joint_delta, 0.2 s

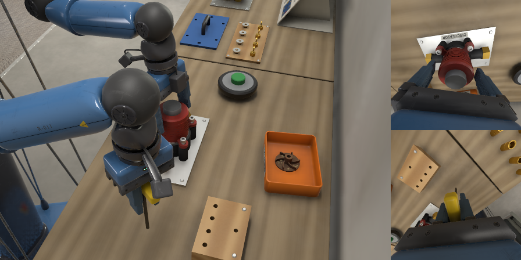R joints -12 10 103 0 -113 -137, 476 -128 159, 0 0 -100, -52 -86 0, 22. L joints -13 -8 113 0 -96 0, 407 141 105, 15 -3 -99, 21 98 0, 94. Torso joints 831. Base. Camera 692 -474 711, -25 67 -70, 93 36 2

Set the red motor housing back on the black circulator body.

R500500501500499500478 L500500503500497500500 B500500500
